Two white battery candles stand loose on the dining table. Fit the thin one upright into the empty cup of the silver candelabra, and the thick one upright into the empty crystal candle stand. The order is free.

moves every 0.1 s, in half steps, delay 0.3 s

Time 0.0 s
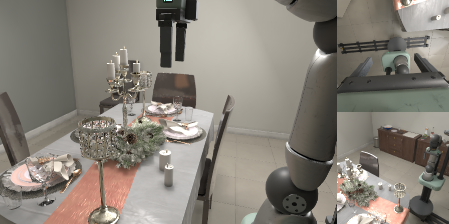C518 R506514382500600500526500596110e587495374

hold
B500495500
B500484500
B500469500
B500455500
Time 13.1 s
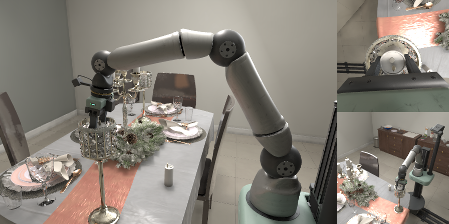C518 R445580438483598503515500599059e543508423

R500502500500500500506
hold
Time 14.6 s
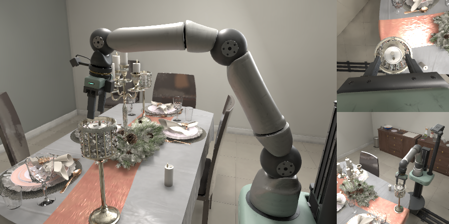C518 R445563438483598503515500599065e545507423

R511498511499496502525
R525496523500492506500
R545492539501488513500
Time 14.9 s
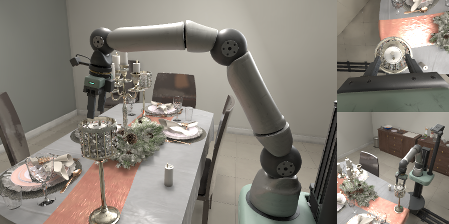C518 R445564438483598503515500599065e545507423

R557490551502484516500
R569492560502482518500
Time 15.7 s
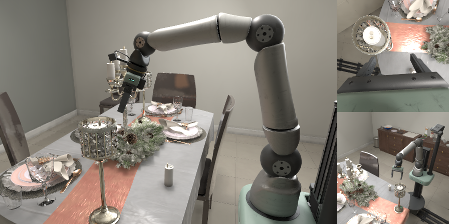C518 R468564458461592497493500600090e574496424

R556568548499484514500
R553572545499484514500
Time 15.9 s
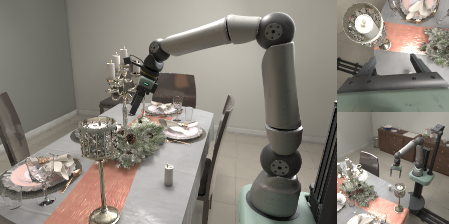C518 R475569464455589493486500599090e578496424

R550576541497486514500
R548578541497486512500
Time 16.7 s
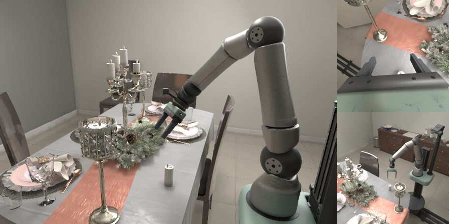C518 R498602484441577477465500594090e571500440

R545582537496488511500
R542584534496488511500
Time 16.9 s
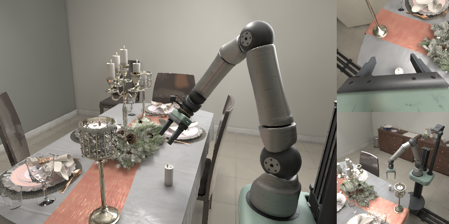C518 R504611488439574473460501592090e567504449

R538588530496488511500
R529586524496490509500
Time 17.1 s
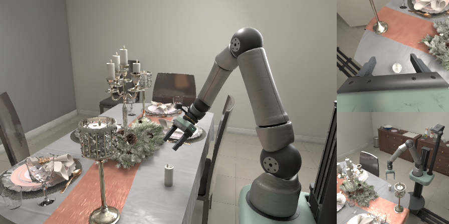C518 R509620492436570468455500589090e564510460

R519580516496492505500
R506562507497494503500
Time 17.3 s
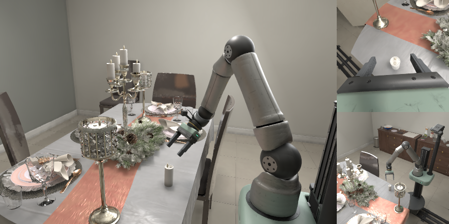C518 R513629496435567464451500587090e563517470

R496542499
R496520499
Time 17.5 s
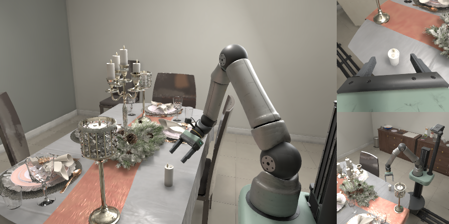C518 R516639498434564460448500585090e561524479

R498506499
hold
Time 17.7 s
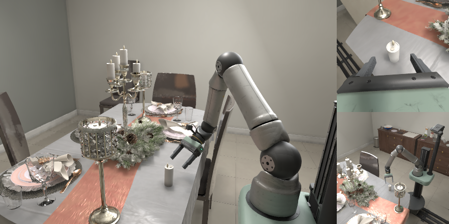C518 R517645499434563458446500584090e561528482

hold
hold
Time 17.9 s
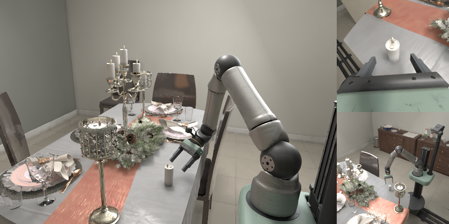C518 R516647498434563458446500584090e560529482

R493508495500500500477
R483516489
R471528482
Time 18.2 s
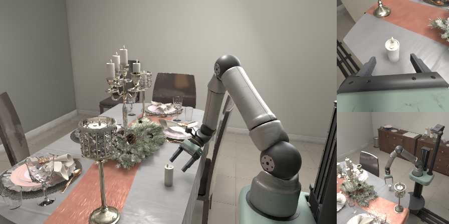C518 R516646498434563458447500584090e560529482

R463536479
R463536479
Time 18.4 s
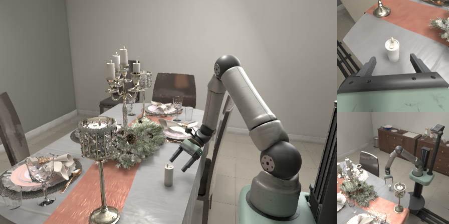C518 R515648498434563458446500584067e559530483

R467530480
R476522484
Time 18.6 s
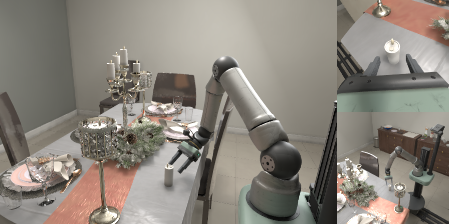C518 R511651495434563458446500584067e557533484

R485516490e483510500
R491508494
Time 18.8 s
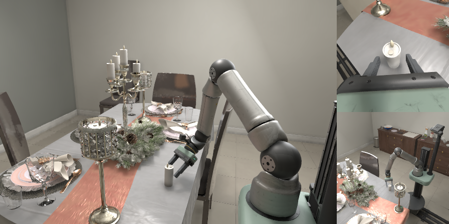C518 R507655493434563458446500584067e555535485

hold
hold
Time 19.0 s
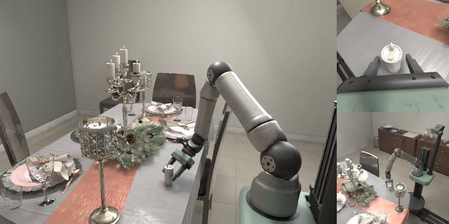C518 R505657492434563458446500584067e553536485

R502500501500500500460
R500500500500500500460
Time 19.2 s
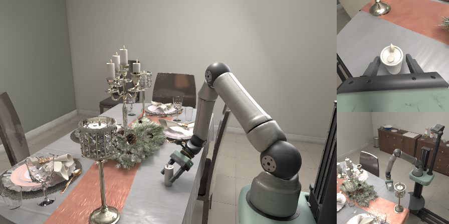C518 R504658491434563458446500584067e552536485

R500500500500500500460
R500500500500500500490
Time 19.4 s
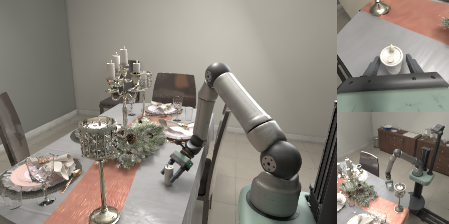C518 R504658491434563458446500584058e552536485

R500500500500500500490
R500500500500500500490
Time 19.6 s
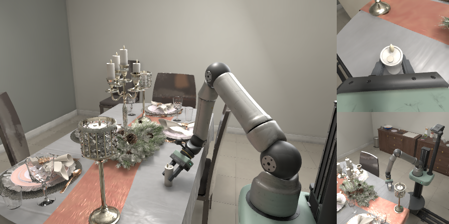C518 R504658491434563458446500584039e552536485

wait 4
R499482502
R499462504500502500500
R497438507500506500500
R491418516499512502500
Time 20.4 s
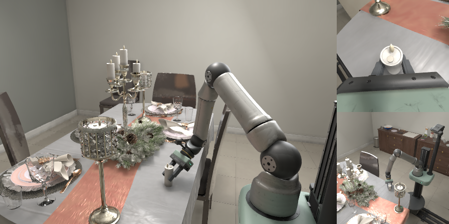C518 R504658491435563458446500584039e553535484

R485404526499518502500
R480400535499524502500
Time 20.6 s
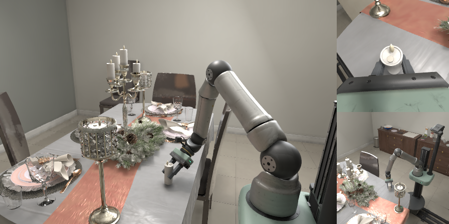C518 R504652492434563459448500585039e554530481

R476400540499530502500
R476402544499532504500
